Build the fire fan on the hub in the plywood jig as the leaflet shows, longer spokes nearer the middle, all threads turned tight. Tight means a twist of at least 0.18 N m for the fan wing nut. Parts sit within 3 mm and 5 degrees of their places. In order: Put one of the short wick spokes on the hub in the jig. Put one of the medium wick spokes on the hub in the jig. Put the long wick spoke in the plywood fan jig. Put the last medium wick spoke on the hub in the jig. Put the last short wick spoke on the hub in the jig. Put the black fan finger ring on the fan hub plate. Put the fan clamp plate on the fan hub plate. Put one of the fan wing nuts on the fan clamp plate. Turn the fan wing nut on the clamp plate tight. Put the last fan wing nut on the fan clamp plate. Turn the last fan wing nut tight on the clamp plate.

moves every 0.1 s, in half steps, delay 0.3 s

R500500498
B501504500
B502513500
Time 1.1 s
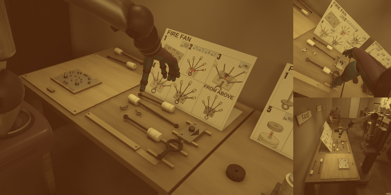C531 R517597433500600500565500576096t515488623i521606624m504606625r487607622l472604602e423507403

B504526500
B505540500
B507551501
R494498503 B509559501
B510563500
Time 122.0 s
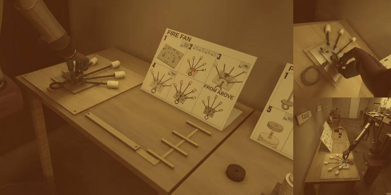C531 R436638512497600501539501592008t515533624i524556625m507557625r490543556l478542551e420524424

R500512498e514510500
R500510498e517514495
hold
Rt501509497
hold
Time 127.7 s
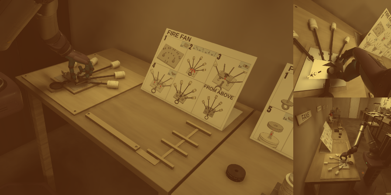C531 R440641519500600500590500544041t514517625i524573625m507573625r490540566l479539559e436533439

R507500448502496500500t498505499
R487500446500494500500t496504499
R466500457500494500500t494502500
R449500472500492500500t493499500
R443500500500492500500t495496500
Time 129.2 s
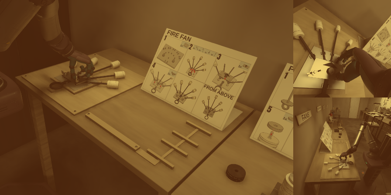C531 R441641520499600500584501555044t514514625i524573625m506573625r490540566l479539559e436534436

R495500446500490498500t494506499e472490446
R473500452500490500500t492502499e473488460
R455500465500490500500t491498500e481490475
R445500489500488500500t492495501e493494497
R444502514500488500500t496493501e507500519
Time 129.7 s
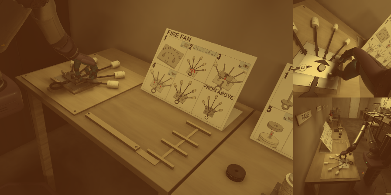C531 R445641514500600500580500559032t521527623i524573625m506573625r490540566l479539559e434534428

R457500536500490500500t499493501e519506537
R476500549500490500500t501494501
R499500551500490500500t503496501
R520500547500490500500t505498501
R538500532500490500500t506501500
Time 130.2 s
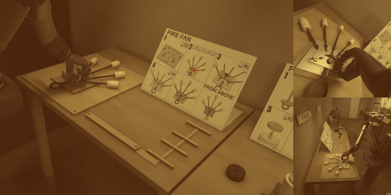C531 R437641514500600500576500565038t510521624i524573625m506573625r490540566l479539559e432533427

R549500514500490500500t506504500
R549498490500492500500t504506499e497506468
R541498469500492500500t501507499e486500454
R524500451500492500500t497508499
R505500444500490498500
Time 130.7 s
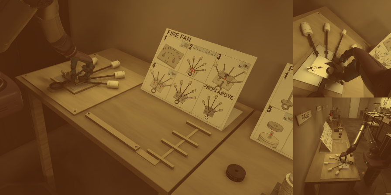C531 R441642521500600500571500570044t517514625i524573625m506573625r490540566l479539559e436534432

R479500449500490498500t493503500
R461500460500490498500t491498500
R448502481500490500500t492495500
R444502504500490500500t496493501e507504505
R452500529500492500500t499493501
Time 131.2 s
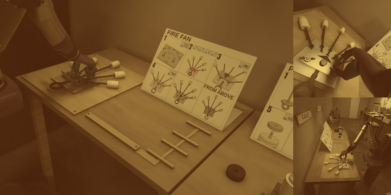C531 R444642514500600500568500574031t517527624i524573625m506573625r490540566l479539559e432533424

R467500544500492500500t501494501
R490500550t503496500
R513500551500494500500t505498500
R533500537500494500500t506501500
R546498520502494500500t506504500e509508503
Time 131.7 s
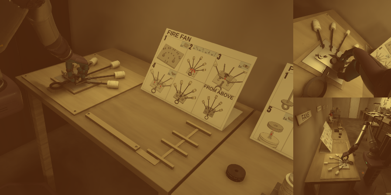C531 R435642516500600500563500578040t509518624i524573625m506573625r490540566l479539559e432533426

R550498495502494500500t504506500e499504482
R546500474t502508500e488498466
R531500456500496500500t498508500e479492459
R515500445500496500500t494507500
R488500445t492503500
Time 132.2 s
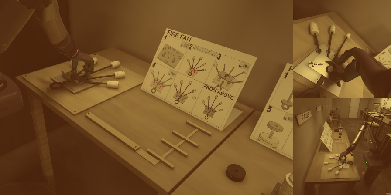C531 R441642522500600500560500580043t521515625i524573625m506573625r490540566l479539559e435535430

R467502453500496500500t490498500
R454502471t491493500
R450502492t494492500
R459500511500498500500t498492500e514510510
R473500521t501494501
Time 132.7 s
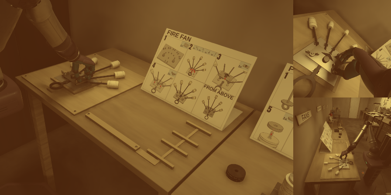C531 R442642513500600500558500581031t514528624i524573625m506573625r490540566l479539559e430533422

R483500519t503496501
R492500514t504497501
Rt505499500
Rt506500500
Rt506502500
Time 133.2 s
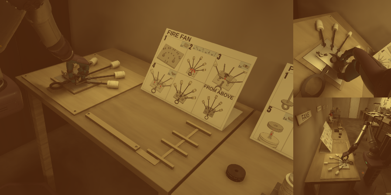C531 R436642515500600500557500582040t510518624i524573625m506573625r490540566l479539559e432534423

Rt506503500
R498498498
Rt504504500
hold
Rt501501500i500492500m500491500
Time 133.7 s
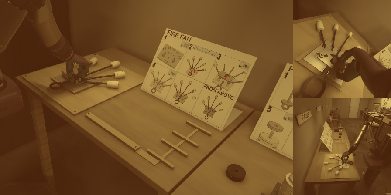C531 R436642516500600500557500582041t515517624i524573625m506573625r490540566l479539559e433534424

R497500494t499500500i500488500m500488500
R496500490t499499500i500488500m500488500
R496500487t500505499i500501499m500501499
R497500484t501518497i499497498m499497497r500500498l500500498
R497500484500502498500t500501500i500501500m500501500r500500499l501500500
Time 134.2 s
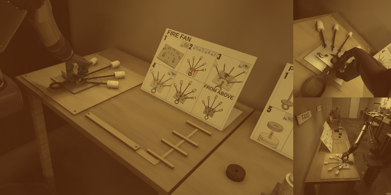C531 R435642515500600500557500582031t515519624i524565626m507564626r490540566l479539559e432534424

R498500486500506498500t499509501i500498501m500497501r500500501l500500501
R497498492500512500500t499495501i501499501m500498501
R497500496500522500500i500496500m500496500
R498500500500534500500t501510497i499494498m500494498r500500499l500500499e518510519
R500500500500548500500t502523494i498490497m500489496r500500497l500500497
